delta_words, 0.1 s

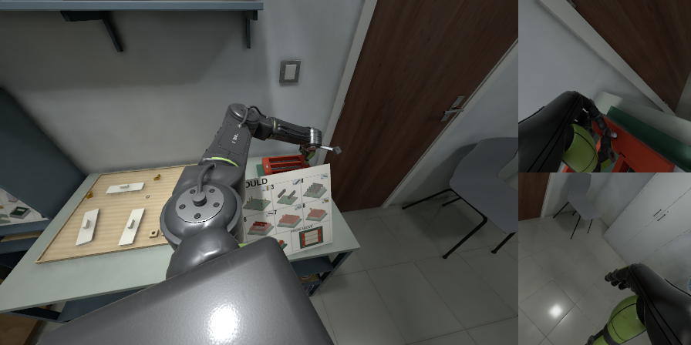R 437 224 -302, 0 100 0, 91 0 42, 96, tips 15 -12 123, 21 106 124, 4 106 125, -13 107 122, -28 104 102. L 230 537 655, -10 99 9, -39 4 -92, 3, tips 17 -33 106, 19 -58 108, 6 -44 65, -10 -42 57, -22 -41 52. Base. Head 66 43. Camera 1434, 0 68 73, 100 0 0

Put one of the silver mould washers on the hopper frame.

R right 0t500500500 L down 1 away 1 close 3t500497498i500505498m500500500r500500500l501501501
